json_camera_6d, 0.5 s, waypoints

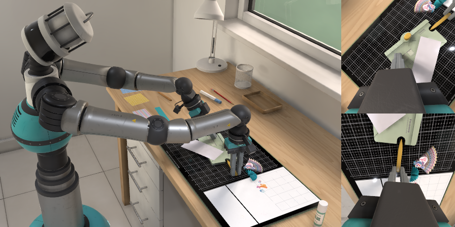R 223 199 1395, 3 85 53, 96 -17 21, 10. L 164 85 1565, 51 81 27, -34 48 -81, 0. Camera 1662, 1 -86 -52
{"right": {"position": [0.223, 0.199, 1.395], "rotation": [-0.265, -0.507, 0.820, 0.964, -0.166, 0.209], "gripper": 0.010}, "left": {"position": [0.164, 0.085, 1.565], "rotation": [0.788, -0.322, -0.525, -0.340, 0.484, -0.806], "gripper": 0.000}}

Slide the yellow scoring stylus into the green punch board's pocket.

{"right": {"position": [0.220, 0.193, 1.405], "rotation": [-0.264, -0.506, 0.821, 0.964, -0.165, 0.209], "gripper": 0.007}, "left": {"position": [0.163, 0.093, 1.570], "rotation": [0.796, -0.312, -0.519, -0.338, 0.482, -0.808], "gripper": 0.000}}
